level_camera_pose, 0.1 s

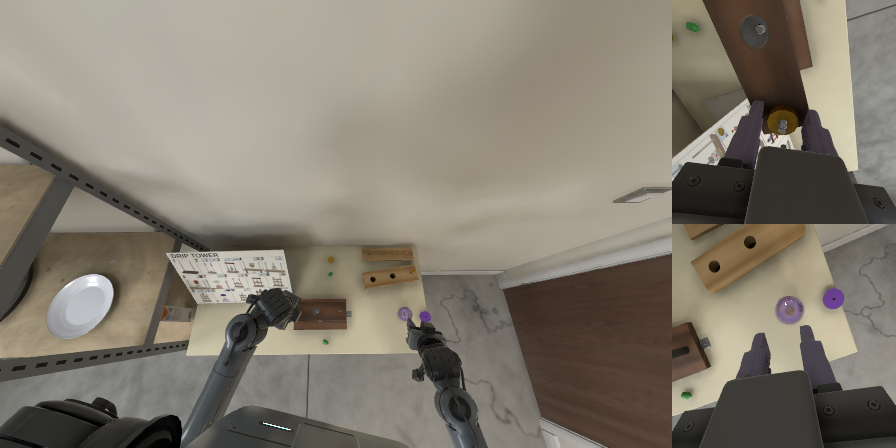R 266 815 -2, 8 91 41, 98 0 -19, 33. L -145 774 37, 0 100 0, -45 0 -89, 42. Base. Head 11 66. Camera 1038, 0 91 41, 100 0 0
R566704249508591541598500481033 L464694259500600500455500411042 B500500500 E500500

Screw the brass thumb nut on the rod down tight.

R567704249 L464694260500600500501500400042 E499500
